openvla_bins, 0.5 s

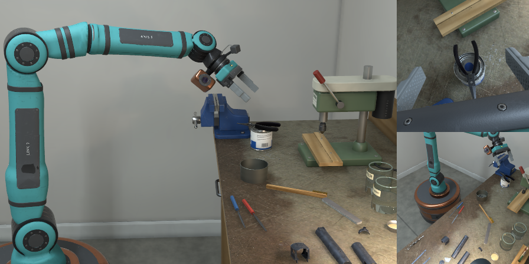R 171 -129 1653, 73 69 0, -32 34 -88, 110. Camera 1517, -2 -94 -35

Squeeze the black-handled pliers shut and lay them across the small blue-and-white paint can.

done
